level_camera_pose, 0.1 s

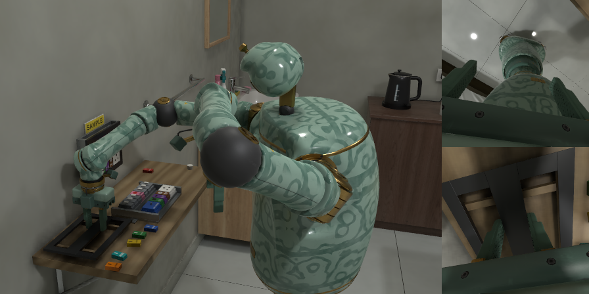R -355 688 1186, 0 100 0, 96 0 -27, 36. L -6 455 929, 0 100 0, -15 0 99, 110. Base. Camera 1567, 1 35 94, 100 -2 0
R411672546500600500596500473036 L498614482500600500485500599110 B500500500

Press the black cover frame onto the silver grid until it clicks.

R411671546500600500596500474025
